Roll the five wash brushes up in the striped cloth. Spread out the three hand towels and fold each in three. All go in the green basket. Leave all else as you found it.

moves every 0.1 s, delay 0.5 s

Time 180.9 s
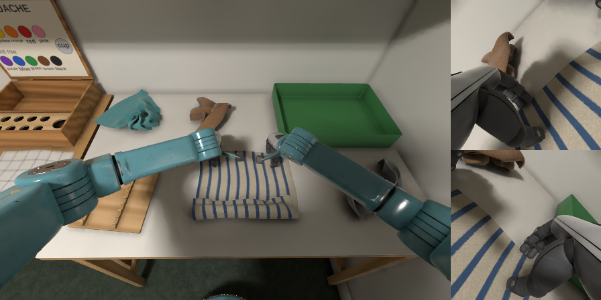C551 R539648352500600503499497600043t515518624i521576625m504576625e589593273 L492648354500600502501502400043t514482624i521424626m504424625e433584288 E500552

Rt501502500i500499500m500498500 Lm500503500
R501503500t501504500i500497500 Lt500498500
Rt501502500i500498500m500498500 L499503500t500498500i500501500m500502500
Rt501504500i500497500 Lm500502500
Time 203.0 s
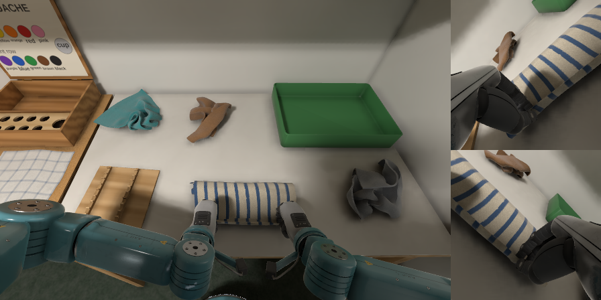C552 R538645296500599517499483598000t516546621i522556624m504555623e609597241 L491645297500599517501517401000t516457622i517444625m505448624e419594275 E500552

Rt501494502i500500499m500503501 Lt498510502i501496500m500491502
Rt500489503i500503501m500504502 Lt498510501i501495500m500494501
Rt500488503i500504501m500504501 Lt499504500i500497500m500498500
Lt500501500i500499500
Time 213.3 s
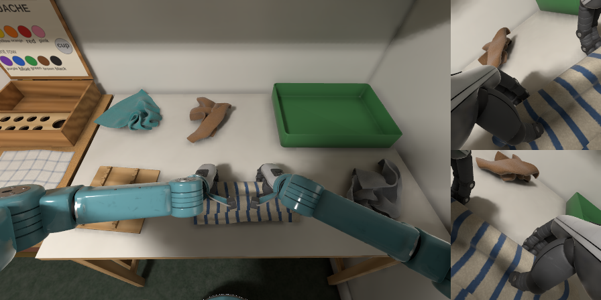C552 R528647323484599505500495600031t515525624i521571625m504572625e598598258 L492647323515599505501505400032t515476624i522430625m504428625e415588279 E500552

hold
hold
Lt501490498
hold
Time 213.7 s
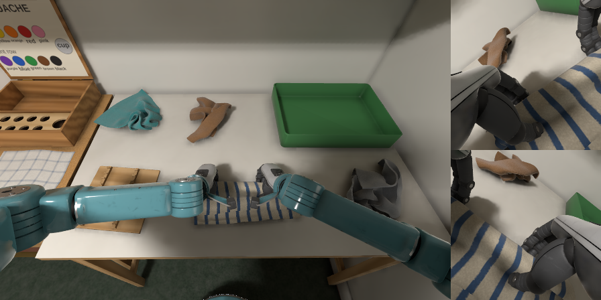C552 R528647323484599505500495600034t515524624i521572625m504573625e598598258 L493647323515599506501506400031t515476624i521430625m504428625e415588279 E500552

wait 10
R500500500 L500501500499500500500
R500499500 L500500500
R500498500499500500500 L500499501499500500500
R500497501 L500498501
R500496501499500500500 L500496500499500500500
R500496500 L500496500498500500500
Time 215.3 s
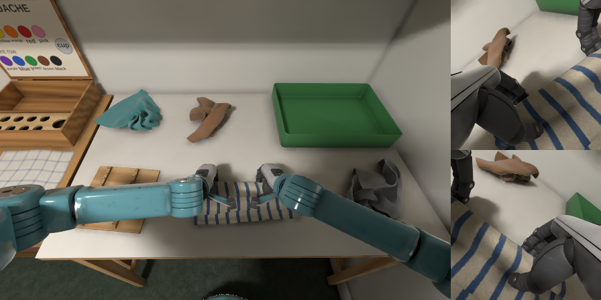C552 R528647323484599505500495600034t515523624i521572625m504573625e598598257 L493647323515599506501506400031t515476624i521430625m504429625e415588278 E500552

R500495501497500500500i499493499m500496499 L500496500497500500500i500506499m500504500
R500495501495500500500m500496499 L499496501495500500500t500494499m500503500
R500494501494500500500i500494499 L500495501494500500500
R500494500494500500500t501508498 L500493501494500500500t500497500i500503499
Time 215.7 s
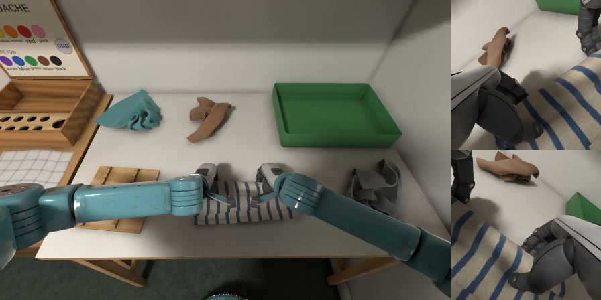C552 R528647323484599504499496600033t515524624i521571625m504572625e598598258 L493647323515599505501505400031t515476624i521431625m504429625e414588279 E500552

R500494500494500500500 L500493500494500500500t500497500
R500493500494500500500i500494498 L500493499494500500500
R500492500494500500500 L500492500494500500500
R500492500495500500500 L500492500495500500500t500495499i500504500m500502500
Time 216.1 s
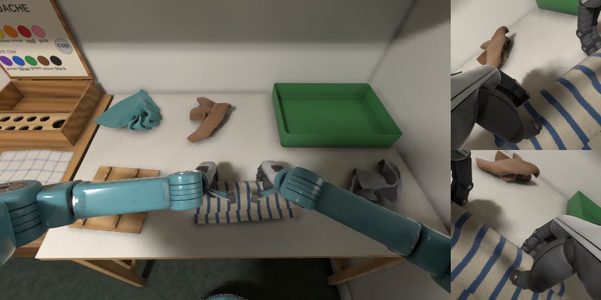C552 R528645323484599500499500600026t515528624i521569625m504570625e598597260 L492645323515599500500500400024t516471623i521434625m504431625e414587280 E500552

R500494500497500500500 L500495500497500500500t500494499m500503500
Ri499494499 Lt500493498i500505499
Rm500498500 Lt500492498i500507498m500504499
Lt500491498
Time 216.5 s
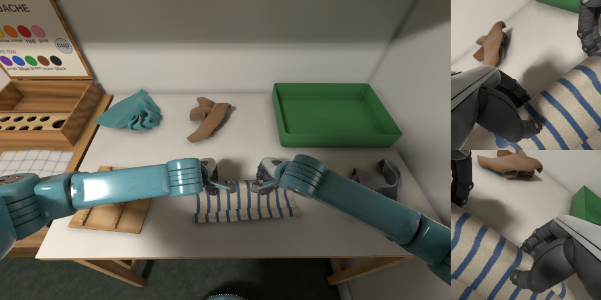C552 R528642323484598491499509600026t515528624i521568625m504570625e598596263 L492642323515598491501491400023t516471624i521434625m504432625e414585282 E500552

hold
hold
R500496500495500500500 L500495500496500500500
R500491500491500500500 L500491500491500500500
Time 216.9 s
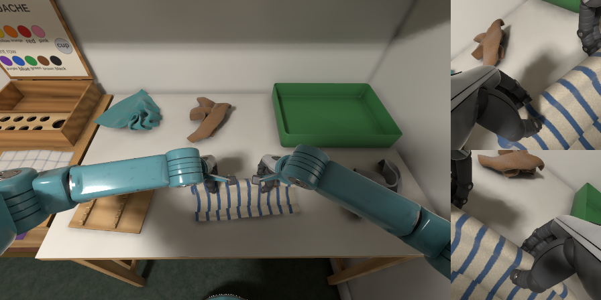C552 R528640323484598486499514599024t515529623i522568625m504569624e597595265 L492640322515598486501486401021t516470624i521435625m504434625e415583283 E500552

R500489501490500500500e497491514 L500489501490500500500e503489509
R500490501490500500500 L500490500490500500500e503489509
R500490500490500500500 L500489500490500500500
R500490500490500500500 L500490500490500500500
